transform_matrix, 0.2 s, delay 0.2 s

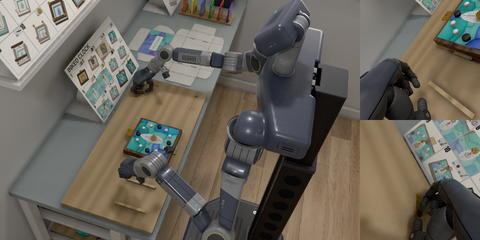R 600 -274 22, 0 0 -100, 82 57 0, 12, tips 17 28 106, 18 66 108, 7 43 74, -10 40 66, -21 39 60. L 436 224 94, 0 0 -100, -90 43 0, 11, tips 17 -29 107, 18 -65 108, 6 -44 74, -10 -40 66, -21 -39 60. Base. Camera 95 982 1330, 16 -65 -74, -95 -30 6
right matrix: -0.573 0.819 0.000 0.600 0.819 0.573 0.000 -0.274 0.000 0.000 -1.000 0.022; gripper: 0.012; thumb: 0.017 0.028 0.106; index: 0.018 0.066 0.108; middle: 0.007 0.043 0.074; ring: -0.010 0.040 0.066; little: -0.021 0.039 0.060
left matrix: -0.427 -0.904 0.000 0.436 -0.904 0.427 0.003 0.224 -0.003 0.001 -1.000 0.094; gripper: 0.011; thumb: 0.017 -0.029 0.107; index: 0.018 -0.065 0.108; middle: 0.006 -0.044 0.074; ring: -0.010 -0.040 0.066; little: -0.021 -0.039 0.060
base: 0.000 0.000 0.000

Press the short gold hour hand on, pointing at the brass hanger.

right matrix: -0.573 0.819 0.001 0.600 0.819 0.573 0.001 -0.274 0.000 0.001 -1.000 0.020; gripper: 0.005; thumb: 0.017 0.033 0.106; index: 0.018 0.061 0.108; ring: -0.010 0.041 0.065
left matrix: -0.427 -0.904 0.000 0.436 -0.904 0.427 0.003 0.224 -0.003 0.002 -1.000 0.094; gripper: 0.010; little: -0.021 -0.040 0.060
